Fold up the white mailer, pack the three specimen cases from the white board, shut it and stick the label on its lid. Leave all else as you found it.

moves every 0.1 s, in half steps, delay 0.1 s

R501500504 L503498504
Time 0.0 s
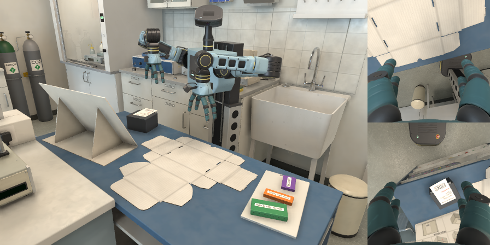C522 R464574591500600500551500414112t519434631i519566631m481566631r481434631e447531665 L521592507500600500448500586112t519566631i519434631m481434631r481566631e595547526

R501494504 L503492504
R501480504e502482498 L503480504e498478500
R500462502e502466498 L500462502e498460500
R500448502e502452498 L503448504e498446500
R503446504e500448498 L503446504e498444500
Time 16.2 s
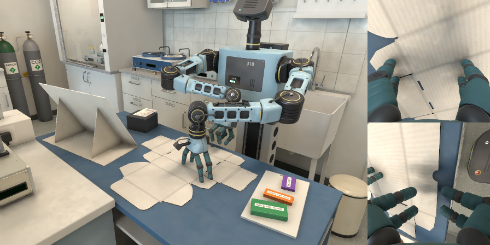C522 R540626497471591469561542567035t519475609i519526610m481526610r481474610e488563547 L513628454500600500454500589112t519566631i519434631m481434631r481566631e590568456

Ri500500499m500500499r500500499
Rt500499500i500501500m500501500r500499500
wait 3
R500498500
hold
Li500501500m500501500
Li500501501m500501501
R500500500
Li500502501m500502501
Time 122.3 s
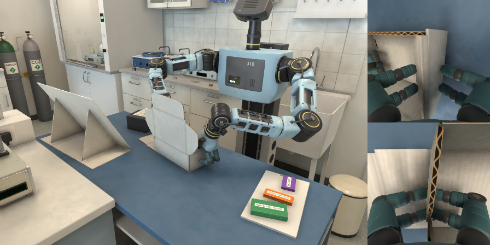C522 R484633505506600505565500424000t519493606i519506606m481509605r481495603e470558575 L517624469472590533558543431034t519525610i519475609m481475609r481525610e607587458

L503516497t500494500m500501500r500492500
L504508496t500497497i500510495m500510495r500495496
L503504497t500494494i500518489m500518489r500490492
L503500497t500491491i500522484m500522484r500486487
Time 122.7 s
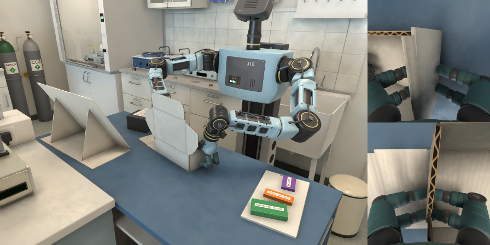C522 R484633505506600506565500424000t518493607i519506606m481509605r481495604e470558575 L517628468476593529560538429026t519518609i519476609m481476609r481518609e606587458

L506494495t500492494i500517488m500517488r500487490
L507492493500500500500i500513491m500513491r500489493
L507490493t500495495i500510492m500509492r500491495
L506490492t500497496i500508493m500508493r500493496
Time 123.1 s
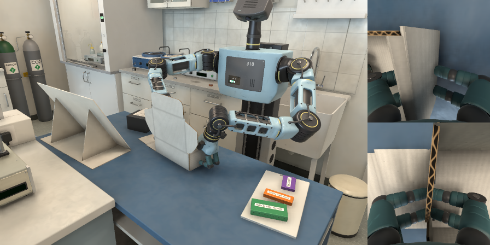C522 R484633505506600505565500424000t518493607i519506606m481509605r481495604e470558575 L518629467477593528560536429013t519514606i519485607m481485606r481514604e606587458

L505488493t500498497i500507494m500507494r500495498
L505488493m500506495r500496499
L504488496t500499498i500506495r500497499
Lm500506495
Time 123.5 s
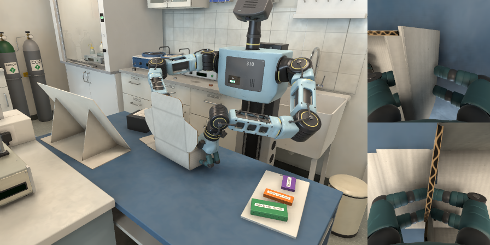C522 R484633505506600505565500424000t518493607i519506606m481509605r481495604e470558575 L518627467477593528560536429014t519514606i519484607m481484607r481514605e607586457

hold
Lt500499498r500498500
hold
hold
L503504497505500506500
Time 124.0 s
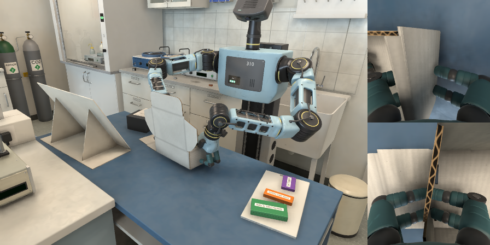C522 R484633505507600505565500424000t518493607i519506606m481509605r481495604e470558575 L518627467477593528560536429015t519515606i519484607m481484607r481514605e607586457

L503512497508500509500i500506494m500506494
L503520497508500509500
L503522497
L501524499
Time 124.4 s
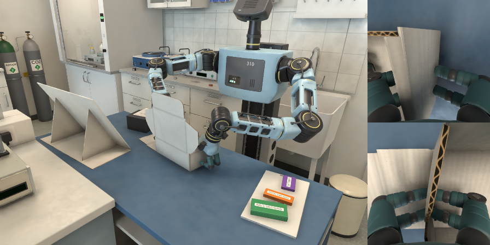C522 R484633505506600505565500424000t518493607i519506606m481509605r481495604e470558575 L518629467474592530559540430015t519515606i519484607m481484607r481514605e608587458

L501524499503500503500t500498497i500507494m500507494
L501526499
L501528499r500498502
Lt500497497
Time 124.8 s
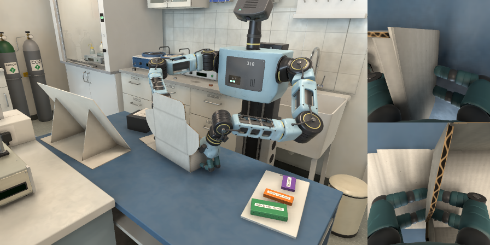C522 R484633505506600506565500424000t518493607i519506606m481509605r481495604e471558575 L518631467473591530559541430013t519515606i519486604m481486604r481514604e609588458

Lr500495497
Li500504498m500504498
hold
Lt500498497i500503499
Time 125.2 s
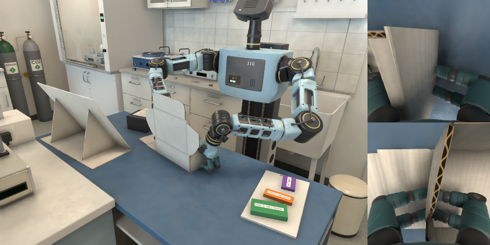C522 R484633505506600506565500424000t518493607i519506606m481509605r481495604e471558575 L518631467473592530559540430011t519514606i519487603m481487603r481514604e609588458

Lm500503499r500496498
hold
L501510499
L503500497
L504488496
L506480495t500497496i500505497m500505497r500494497
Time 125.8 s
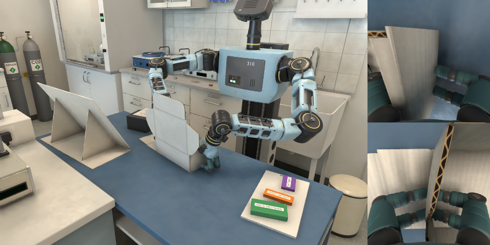C522 R484633505507600506565500424000t518493607i519506606m481509605r481495604e471558575 L518631467474592530559540430011t519515606i519487604m481487604r481514604e608588458

L506476495t500495495i500507495m500507495r500492495
L504478496i500508493m500508493
L504484496m500508493
L504486496i500507494m500507494r500493495
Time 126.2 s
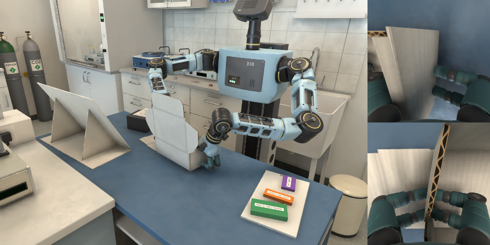C522 R484633505506600505565500424000t519493607i519506606m481509605r481495604e470558575 L519629466474592530559540430010t519514606i519488605m481488605r481513604e609588458

Lt500498497i500504496m500505496r500495497
Lt500499498i500503497m500503497r500497498
Lt500500498i500502497m500502497
Li500502497m500502497r500498499
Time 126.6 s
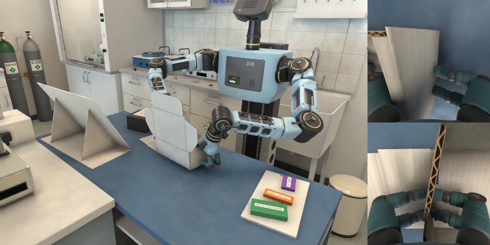C522 R484633505506600505565500424000t519493607i519506606m481509605r481495604e470558575 L519628466474592530559540430011t519514606i519487605m481487605r481513604e609587457

Lr500499499
Li500503498r500498499
Lt500492496i500509495m500509495r500492496
hold
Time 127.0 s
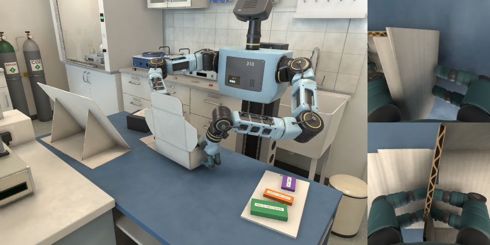C522 R484633505506600505565500424000t519493607i519506606m481509605r481495604e470558575 L519627466474591531559540430013t519515606i519486606m481486605r481513604e609587457

hold
R500508506503500497500 Lt500496498i500506496m500507496r500494498
R500504506504500496500 Lt500498500i500504497m500505497r500497500
R501502504504500496500 L501502499t500499500i500503497m500503497r500499500
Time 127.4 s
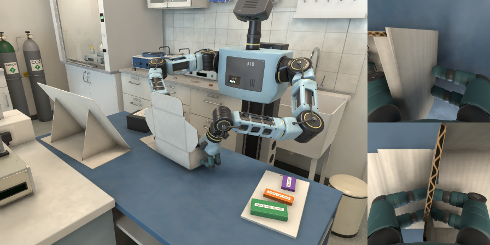C522 R484633505507600506565500424000t519493607i519506606m481509605r481495604e470558575 L519627466474592530559540430008t519511606i519487607m481488607r481511604e609587457

R501498504504500496500 L501506499t500501501i500502498m500502498r500500501
L503514500t500502501i500501498m500501498r500501501
L503518500t500502502i500500499m500500499r500502502
L503522500r500502502
